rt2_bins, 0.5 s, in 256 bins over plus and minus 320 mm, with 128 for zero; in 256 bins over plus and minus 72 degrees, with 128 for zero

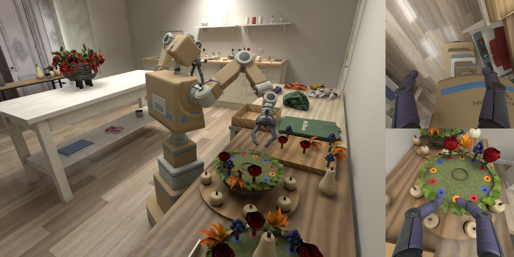R 112 -606 162, -64 -43 -64, -56 83 1, 24, tips 0 -20 146, 0 20 147. L 252 131 314, 0 0 -100, 0 -100 0, 126, tips 0 75 146, 0 -74 147. Base. Camera -609 -1176 648, 48 77 -42, 84 -54 -4

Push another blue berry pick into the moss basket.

0 128 128 128 127 127 128 207 128 128 128 128 128 128 128 128 128 128 128 128 0 128 128 128 128 128 128 148 135 122
